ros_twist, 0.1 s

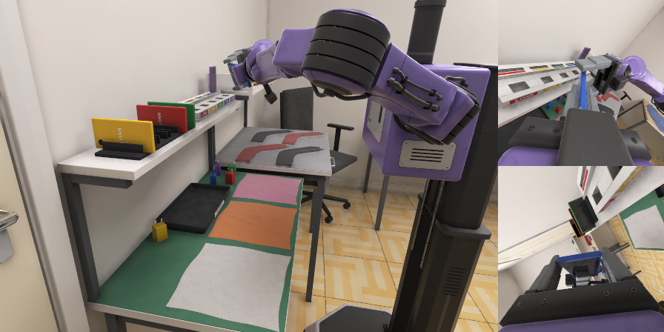R 544 -79 1185, 30 91 -28, -28 -20 -94, 75. L 520 -46 1190, 50 -85 -16, -78 -53 34, 13. Base. Camera 310 873 1254, 18 -92 -35, -98 -19 2

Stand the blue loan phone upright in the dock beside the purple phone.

right_twist: {linear: {x: -0.006, y: -0.013, z: 0.001}, angular: {x: 0.00, y: 0.00, z: 0.00}}
right_gripper: {position: 0.083}
left_twist: {linear: {x: 0.000, y: 0.000, z: 0.000}, angular: {x: 0.00, y: 0.00, z: 0.00}}
left_gripper: {position: 0.000}
cmd_vel: {linear: {x: 0.000, y: 0.000}, angular: {z: 0.00}}
